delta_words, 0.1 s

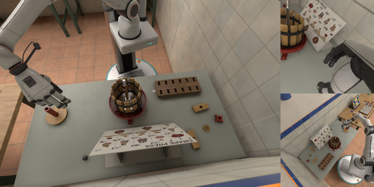R -405 604 313, 14 99 9, 63 -2 -78, 64, tips 21 24 176, 33 109 178, 9 109 178, -14 57 94, -30 55 85. Base. Camera 806, 0 88 48, 100 0 0

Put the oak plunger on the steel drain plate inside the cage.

R left 50 down 20 near 14 tipnear 1 cw 6 tipleft 2 close 1t500500500i500500500m500500500r500500499l500500500 B500500500
